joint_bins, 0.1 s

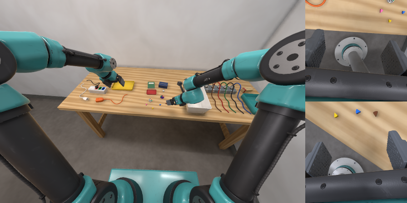R joints -7 27 117 59 10 91, 563 -133 159, 49 48 -73, 59 -79 -13, 94. L joints -6 18 109 -12 36 -172, 598 269 271, 32 -24 -92, -10 -97 22, 94. Camera 49 3 700, 68 2 -74, 3 -100 0

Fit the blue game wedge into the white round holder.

125 132 124 108 133 138 255 128 128 128 128 128 128 255
